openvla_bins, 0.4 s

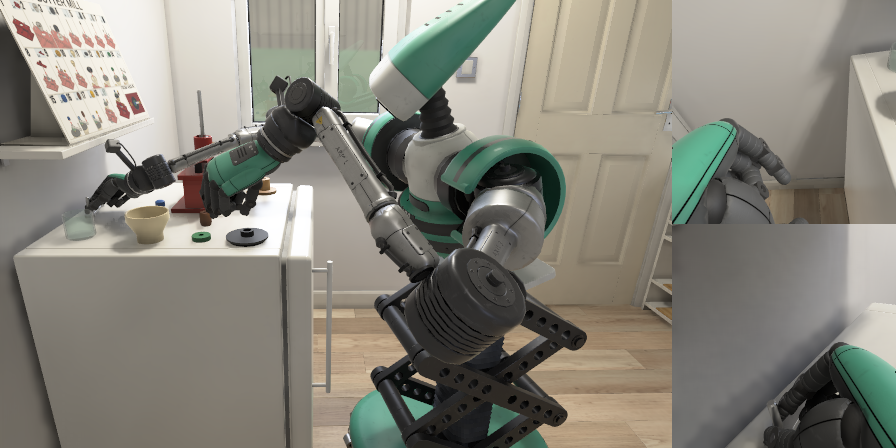R -591 -42 1077, -74 67 0, -40 -45 80, 0, tips 15 37 125, 16 56 126, 6 44 74, -10 40 66, -22 39 59. L -169 -23 713, -19 71 67, 92 -11 37, 18, tips 15 -23 124, 15 -70 126, 7 -43 74, -10 -40 66, -22 -39 60. Base. Camera 1219, 2 -94 -35

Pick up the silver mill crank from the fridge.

135 129 126 128 128 128 0 128 131 127 129 125 126 128 128 125 128 128 125 129 128 126 128 128 128 128 128 128 50 128 128 128 128 128 128 128 128 128 128 128 128 128 128 128 128 128 128
